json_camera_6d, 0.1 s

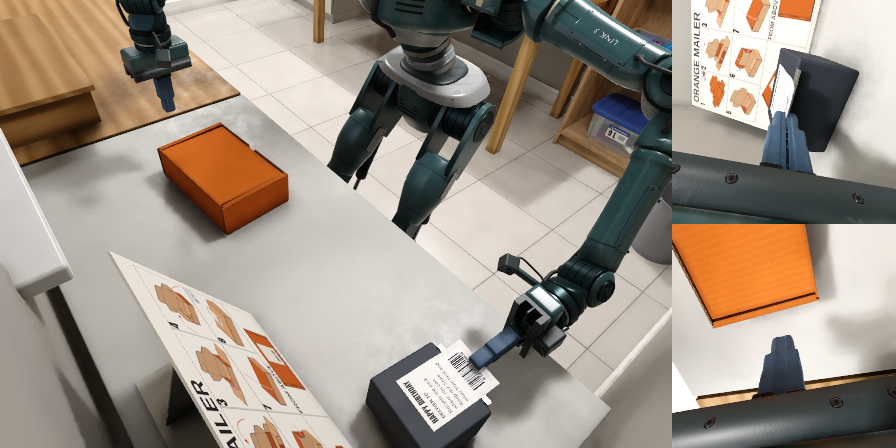R -336 -239 918, -4 70 71, -75 45 -49, 0. L 196 186 627, -83 49 -26, 12 61 78, 0. Base. Camera 653, 5 -69 -72
{"right": {"position": [-0.336, -0.239, 0.918], "rotation": [0.659, 0.554, -0.509, -0.751, 0.447, -0.486], "gripper": 0.000}, "left": {"position": [0.196, 0.186, 0.627], "rotation": [-0.540, -0.620, 0.569, 0.117, 0.615, 0.780], "gripper": 0.000}, "base": [0.000, 0.000, 0.000]}

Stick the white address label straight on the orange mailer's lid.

{"right": {"position": [-0.336, -0.239, 0.918], "rotation": [0.659, 0.555, -0.507, -0.751, 0.448, -0.486], "gripper": 0.000}, "left": {"position": [0.204, 0.176, 0.623], "rotation": [-0.540, -0.620, 0.569, 0.106, 0.621, 0.777], "gripper": 0.000}, "base": [0.000, 0.000, 0.000]}
